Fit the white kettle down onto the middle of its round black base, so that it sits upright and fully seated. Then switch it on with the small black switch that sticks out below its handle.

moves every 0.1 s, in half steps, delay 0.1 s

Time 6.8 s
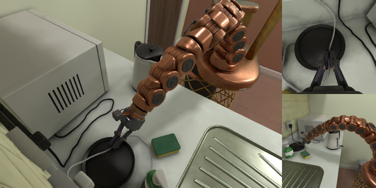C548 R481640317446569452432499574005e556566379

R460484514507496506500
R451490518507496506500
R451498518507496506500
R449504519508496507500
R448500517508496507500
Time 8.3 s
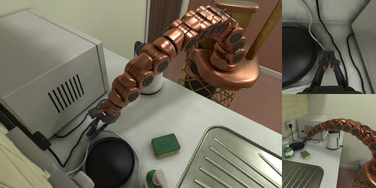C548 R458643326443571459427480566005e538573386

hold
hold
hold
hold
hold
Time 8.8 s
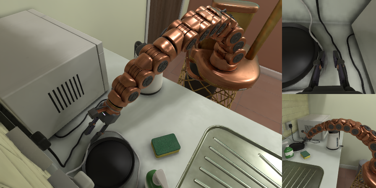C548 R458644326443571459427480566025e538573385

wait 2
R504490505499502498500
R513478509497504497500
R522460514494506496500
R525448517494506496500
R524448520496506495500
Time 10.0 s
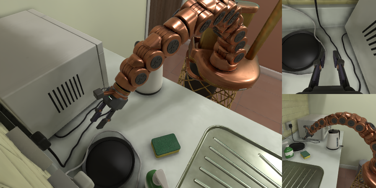C548 R465629331443571458431488571025e546558389

hold
hold
R505484515504498500500
R512466532507494501500
R521444550510488502500
R525432563514486502500
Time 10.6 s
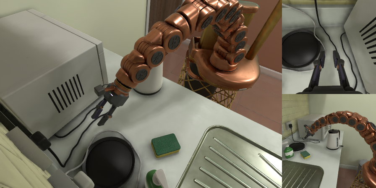C548 R467625334444572458430486570025e547554391

R530430574516484501500
R531426576514482502500
R531428576512480503500
R532428575512480503510
R533432577512478503500
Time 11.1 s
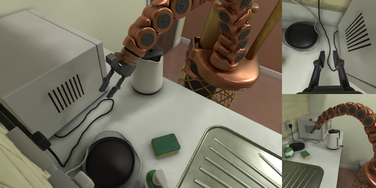C548 R474607352448574458421476556025e555536406

R531430578512478503520
R529434583513478505500
R530436585511476506519
R533444586511476506500
R530448590511476506513
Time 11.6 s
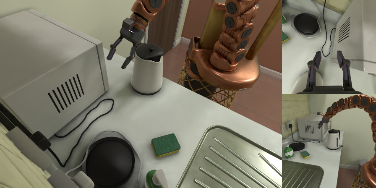C548 R482589373452576455413467537052e563523427

R533456595514474507500
R532462598512474508518
R534470599513472509500
R534482603513472509515
R534498603514470511500
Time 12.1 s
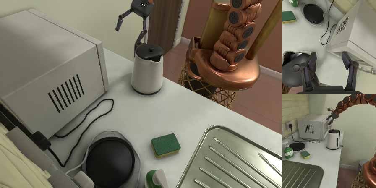C548 R492578400457577452411456510077e574516455

R534510603515470513517
R534532594515470513500
R534546583515468513500
R531556567514468516500
R525562550511470519500
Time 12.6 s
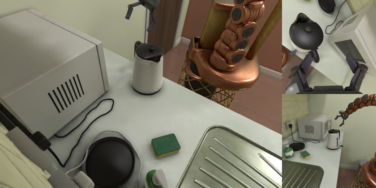C548 R500583422460577450417446484096e580520474

R520562528509474520500
R511550515507478521500
R508538503505482515500
R502520499503490512500
R501508497501496506500
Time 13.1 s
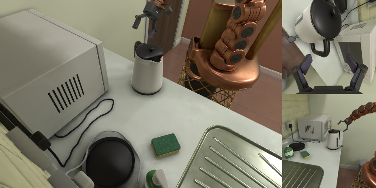C548 R504597429458573446434435463096e582531487

hold
hold
hold
R499508494500500500460
R496516486500500500460
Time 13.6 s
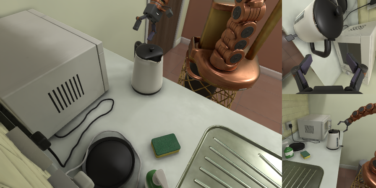C548 R504598429457572445437433462096e583532488

R494524477500500500460
R491530471500500500460
R489532467500500500460
R489530467500502500464
R491524471
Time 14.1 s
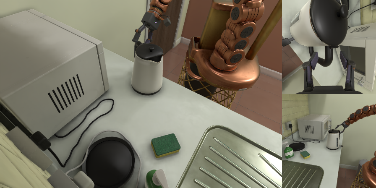C548 R502605422458572445436433461061e577534484

R494520477
R494514483
R497510488
R497508488
R498506490500500500472
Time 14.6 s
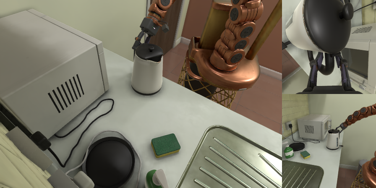C548 R501609417457572446436433462038e573536480

R499504494
hold
hold
hold
R505508496497500499500
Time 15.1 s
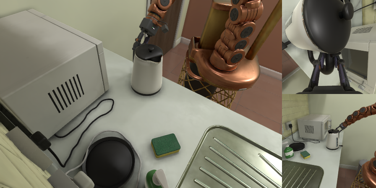C548 R500608417457572446437433461023e573535479

hold
hold
hold
hold
R505496496
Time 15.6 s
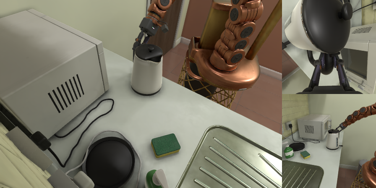C548 R500608417457572446437433461022e573535479

R505482496
R505464497
R501450502
R501452502
R501458502
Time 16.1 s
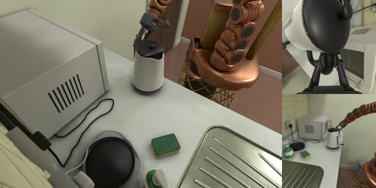C548 R500602416457573447437434460022e575531477

R503472503
hold
hold
hold
hold
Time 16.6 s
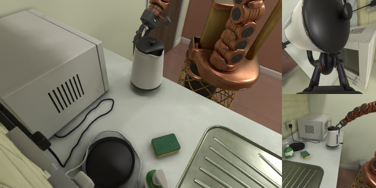C548 R501599416456572447437433460022e577530477

R493486485
R492480468492502497500
R486472445
R475470426
R471472408495502503500
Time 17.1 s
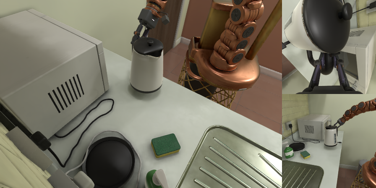C548 R497596406456572447437433461022e573527468

R469474400
R464478393
R464484393
R469486395
R467488394
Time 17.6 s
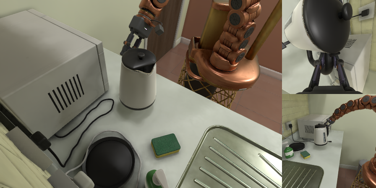C548 R489592381457573447436434461022e565525448

R462488394
R465492395
R468496396
R463496396492502502500
R463500396
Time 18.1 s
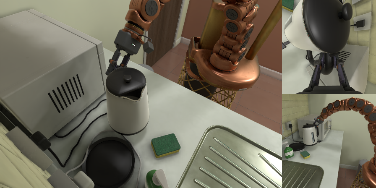C548 R479592352457573447436434460022e555530421

R469504400
R464504402
R466508408
R477512425
R483512444496500495500
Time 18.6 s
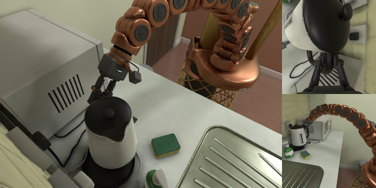C548 R470596324458574448436435459022e545545393

R480508461
R494508477
R502498495
R494492501
hold
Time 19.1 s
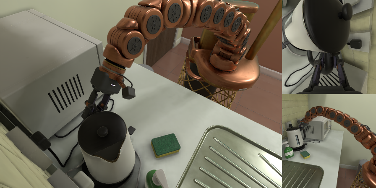C548 R466599317454571447438431463022e544551387

hold
hold
R495494503490504502500
R507498506
R503494507
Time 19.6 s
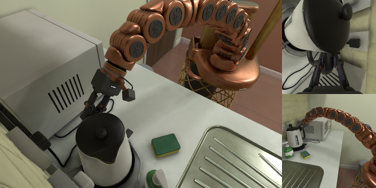C548 R468600318458574448435435460022e543551387

R493494503
R504500505
R507494506
R497492503
hold
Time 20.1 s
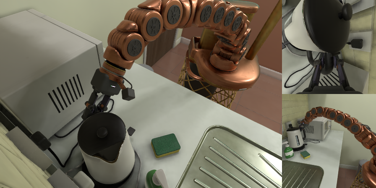C548 R467600318456572447436433462022e543552387

hold
R500488504494500496500
hold
hold
hold
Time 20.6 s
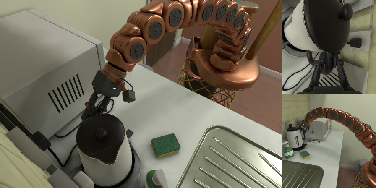C548 R468601318457574447436435461022e543551387

hold
hold
hold
hold
hold
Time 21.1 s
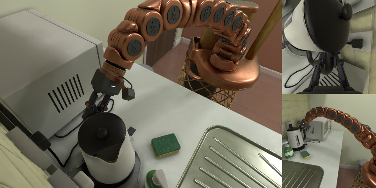C548 R467600318456572447436433462022e543552387

R509492505497498493500
hold
hold
R506496504
R504496509
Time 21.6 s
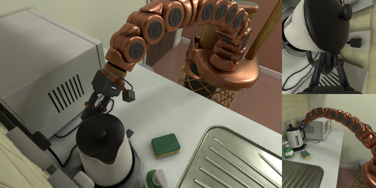C548 R468601318457573447436434461022e543551387

R496500506
R503502507
R508498507
R497494503
R501498502
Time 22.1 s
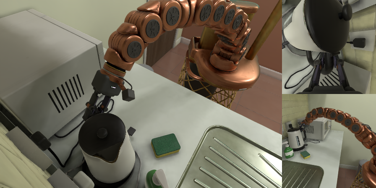C548 R467602319455572446437433462022e543552388

R509496505497498493500
R500492504
R498496501
R503494501
R500494500
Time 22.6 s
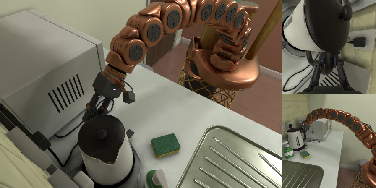C548 R467603319456572446436433463022e544551388

R493496499
R497498499
R499498503
R498500501
R500504500
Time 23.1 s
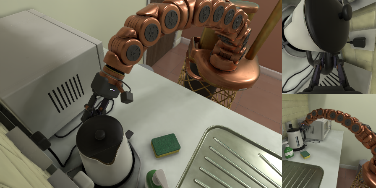C548 R466604318456571445437432463022e542553388

R500508500
R503510501
R501494502496500495500
R502494504497500495500
hold
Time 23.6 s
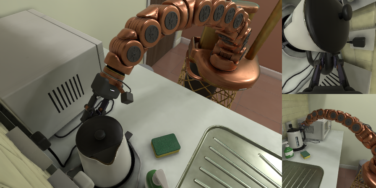C548 R466604318455570445437431464022e542553388

R503494501
hold
hold
R502492504495500498500
hold
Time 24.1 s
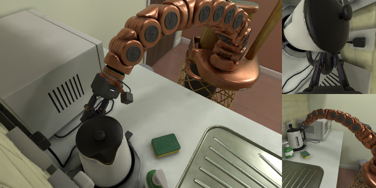C548 R466604318455570445437431464022e543553388

R503492501
hold
hold
hold
hold
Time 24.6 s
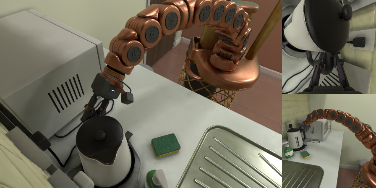C548 R466604318454570445437431464022e543553388

hold
hold
hold
R501498502500500500532
hold
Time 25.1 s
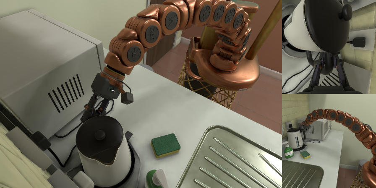C548 R466604318454570445438431464023e543553388

hold
hold
R502504499
hold
hold
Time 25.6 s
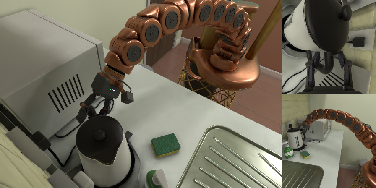C548 R466604318454570445438431464054e543552388

hold
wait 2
R507488510503500497500
R515476519505500496500
R525458530
R535452537
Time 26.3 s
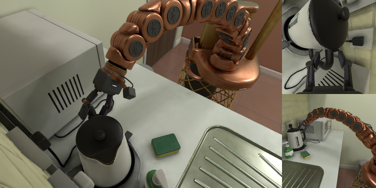C548 R469599322455571446436432463054e545548391

R545460541496506495500
R551472540492512493460
R559490537491516489460
R560498534491520489460
R561514527488522488460
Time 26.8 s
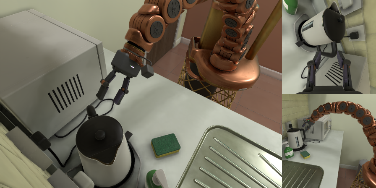C548 R481593331454570446430434473046e554536401

R558530522485522487460
R541550508484526485467
R523568494484528483500
R511582480484528483500
R503580477482528484500
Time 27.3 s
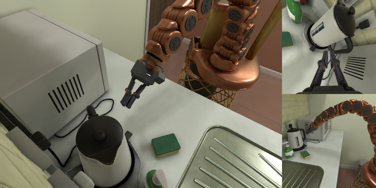C548 R492607332450568447418442503000e563535401

R499582474482528484500
R500584476483526486500
R501576478486522489500
R502566481490518492500
R501546484493512494500
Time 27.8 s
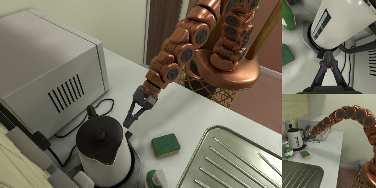C548 R492626327447568449416454527000e561546392

R501528488495508498500
R500512496497504499500
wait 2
R500500500
hold
R500504500
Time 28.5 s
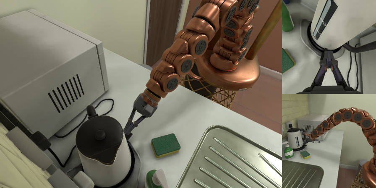C548 R492632325445567450416456532000e561551387

R498512501
R498518501
R498520501
R499520498
R499518498
